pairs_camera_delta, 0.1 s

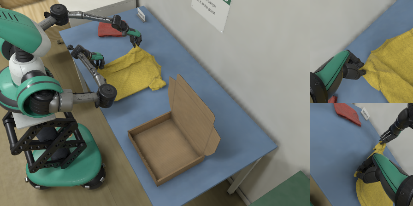R -360 -232 1598, 5 63 78, 61 -64 47, 0, tips 14 38 124, 22 51 126, 3 51 126, -13 47 122, -28 49 110. L -122 -381 1681, 3 64 77, -94 27 -19, 0, tips 15 -37 125, 22 -51 126, 3 -52 126, -12 -47 121, -27 -49 109. Base. Camera 1194, 1 -60 -80

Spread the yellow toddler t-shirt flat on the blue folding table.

R: position x=-7 y=-1 z=+13 rotation rx=+2.0 ry=-2.0 rz=+1.5 thumb thumb_x=+2 thumb_y=+17 thumb_z=-6 index index_x=-2 index_y=-12 index_z=-5 middle middle_x=+1 middle_y=-5 middle_z=-3 ring ring_x=+0 ring_y=+0 ring_z=+0 little little_x=+0 little_y=+1 little_z=+0 | L: position x=-10 y=-5 z=+22 rotation rx=+1.5 ry=-1.5 rz=+0.5 thumb thumb_x=+2 thumb_y=-21 thumb_z=-8 index index_x=-3 index_y=+12 index_z=-5 middle middle_x=+1 middle_y=+6 middle_z=-3 ring ring_x=+0 ring_y=-1 ring_z=+0 little little_x=+0 little_y=+0 little_z=+0 | base forward=+0 left=+0 turn_left=+0.0
